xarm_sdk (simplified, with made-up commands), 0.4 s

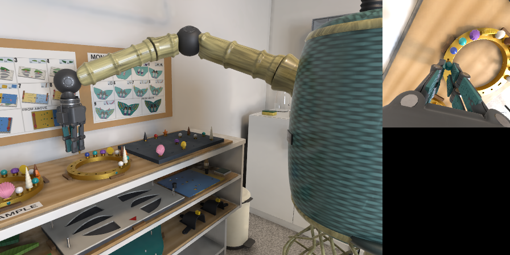R 913 -91 908, 0 0 -100, -98 20 0, 15. Base. Camera 332 661 1162, 19 -96 -21, -98 -20 0
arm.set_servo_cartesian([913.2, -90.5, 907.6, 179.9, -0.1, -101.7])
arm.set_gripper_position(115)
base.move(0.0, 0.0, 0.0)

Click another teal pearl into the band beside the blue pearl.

arm.set_servo_cartesian([912.6, -92.0, 881.3, 179.9, -0.1, -101.7])
arm.set_gripper_position(3)
